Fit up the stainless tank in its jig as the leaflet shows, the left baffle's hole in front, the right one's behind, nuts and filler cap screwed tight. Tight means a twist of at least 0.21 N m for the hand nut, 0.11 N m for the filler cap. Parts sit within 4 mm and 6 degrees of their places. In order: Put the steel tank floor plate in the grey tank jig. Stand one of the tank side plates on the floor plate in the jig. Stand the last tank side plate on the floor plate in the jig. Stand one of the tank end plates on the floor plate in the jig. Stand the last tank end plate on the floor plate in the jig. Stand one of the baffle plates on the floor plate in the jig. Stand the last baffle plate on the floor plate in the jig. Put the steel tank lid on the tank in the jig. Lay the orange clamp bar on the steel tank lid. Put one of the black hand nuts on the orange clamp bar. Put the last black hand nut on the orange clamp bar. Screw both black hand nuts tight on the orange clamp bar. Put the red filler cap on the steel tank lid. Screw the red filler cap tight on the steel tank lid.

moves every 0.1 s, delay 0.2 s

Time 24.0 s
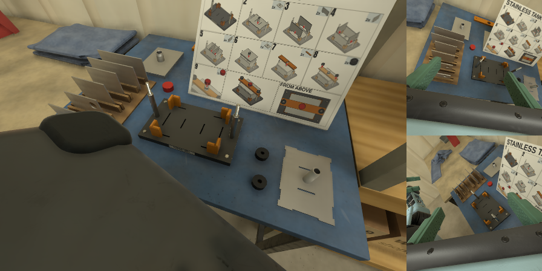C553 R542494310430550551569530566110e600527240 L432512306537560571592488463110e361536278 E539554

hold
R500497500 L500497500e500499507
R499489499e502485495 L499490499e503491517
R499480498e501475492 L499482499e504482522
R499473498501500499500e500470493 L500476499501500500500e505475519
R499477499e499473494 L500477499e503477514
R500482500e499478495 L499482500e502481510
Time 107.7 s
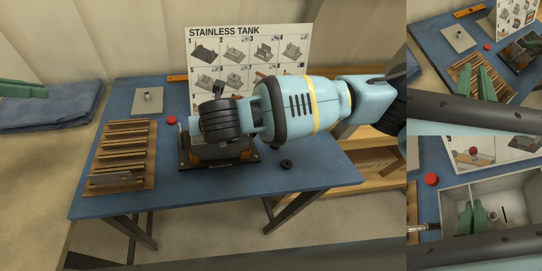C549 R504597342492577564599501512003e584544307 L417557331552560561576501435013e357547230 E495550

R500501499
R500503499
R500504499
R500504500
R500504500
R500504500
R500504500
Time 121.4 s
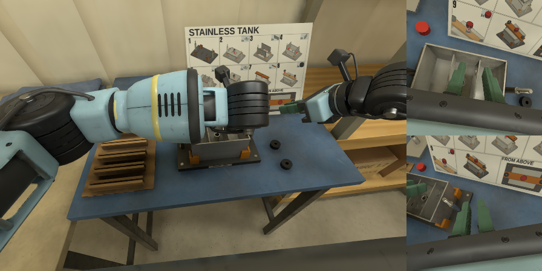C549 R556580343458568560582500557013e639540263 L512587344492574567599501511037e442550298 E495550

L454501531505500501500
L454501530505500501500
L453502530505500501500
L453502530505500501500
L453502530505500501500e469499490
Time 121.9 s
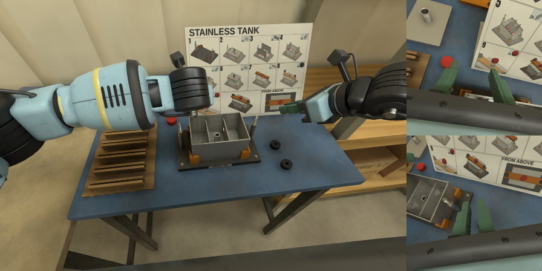C549 R556580343458568560582500557013e639540263 L488586360492568573599501511053e421549297 E495550

L453502530505500500500e471498489
L453501530505500500500
L454501530504500501500
L456504529504500501500
L460507527504500500500
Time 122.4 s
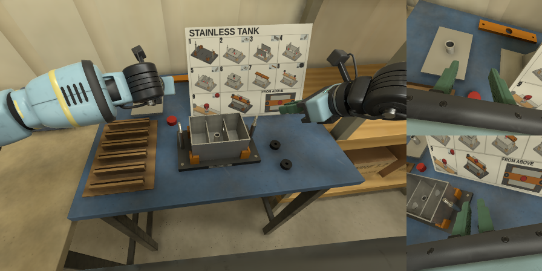C549 R556580344458568560582500557013e640540263 L463587376491561578599501511053e405550291 E495550

L470516522503500500500
L482521517
L493522510501500500500
L498516506
L500510502e502502501
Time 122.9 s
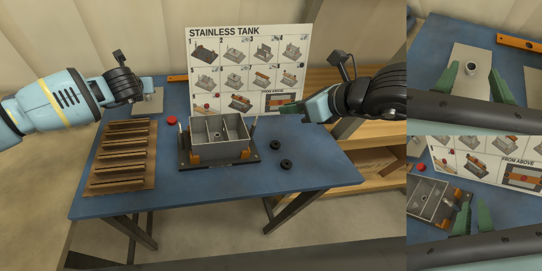C549 R556580344458568560582500557013e640540263 L447595389491558581599501511053e399554288 E495550

hold
hold
hold
L500505504
L499511508
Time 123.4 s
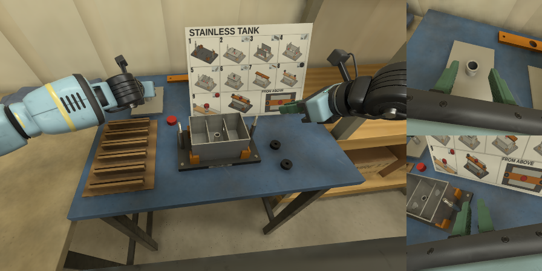C549 R556580344458568560582500557013e640540263 L447598390491557581599501511053e400555288 E495550

L499515510
L499516512
L499517512
L499517511
L498513509
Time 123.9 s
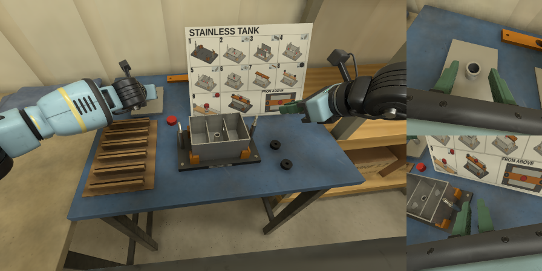C549 R556580344458568560582500557013e640540263 L446604395491557581599501511053e404558289 E495550

L499510506
L499505503
hold
L500500500
L500500500501500500460
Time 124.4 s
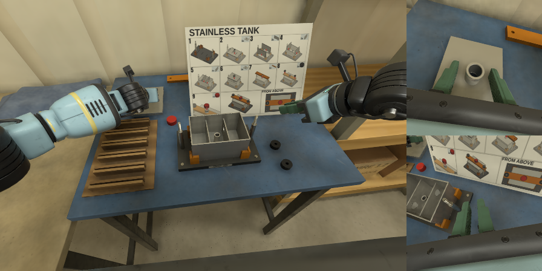C549 R556580343458568560582500557013e640540263 L446610398491557581599501511053e409562291 E495550

L500500500501500500460
L500500500500500500460
L500500500500500500470
hold
hold
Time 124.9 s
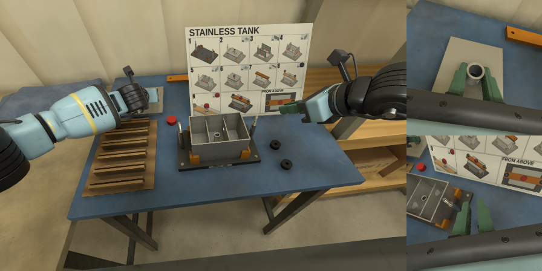C549 R556580344458568560582500557013e640540263 L446610398491557582599501511025e409562290 E495550

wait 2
L501491500
L501481500
L501467500500501500500e493481502
L503459496500502500500e490477500
L509455488501505500500e485477498
L516455480501508500500e480478494
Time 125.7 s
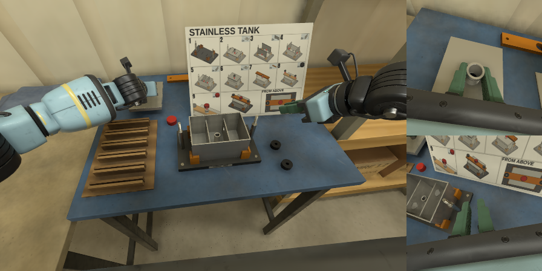C549 R556580343458568560582500557013e640540262 L446601397491558581600501510025e407558290 E495550

L523463469500512500500e477482491
L529470462501515500500e477485489
L532476458501516500500e479489488
L533480457500517500500e482490489
L534480458500518500500e485490490
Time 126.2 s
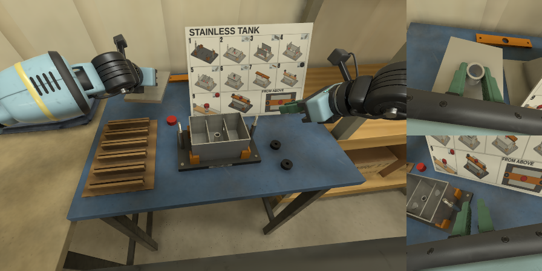C549 R556580343458568560582500557013e640540263 L457582382507557582599501490025e396547287 E495550

L535481458501519500500e488490492
L535481461501519499500e490489493
L533483465500519500500
L532483470500519500500
L531485474500519499500
